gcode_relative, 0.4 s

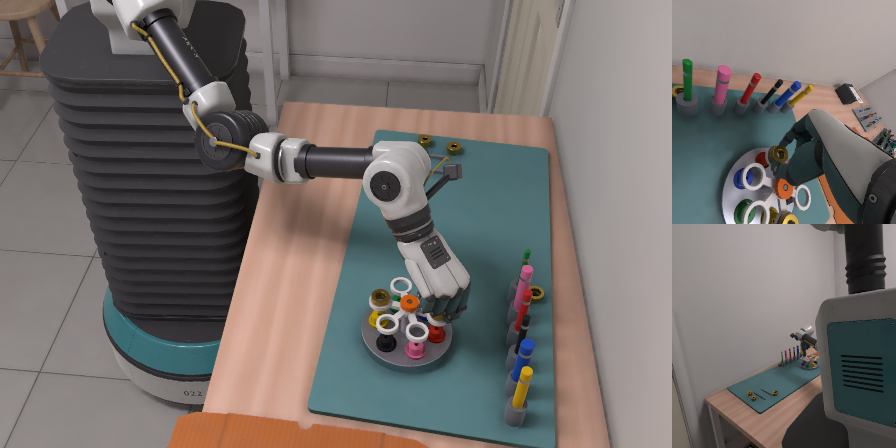R 537 -646 99, 1 0 -100, 63 -77 1, 14, tips 15 25 124, 15 63 126, 7 45 63, -10 43 56, -22 42 51. Base. Camera 395 -1373 970, -2 72 -69, 100 2 0

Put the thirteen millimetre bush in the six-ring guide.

G91 G1 X0.0 Y0.1 Z-2.7 A0.0 B0.0 C0.0 S0.0
M100 (index) 0.0 0.9 1.0
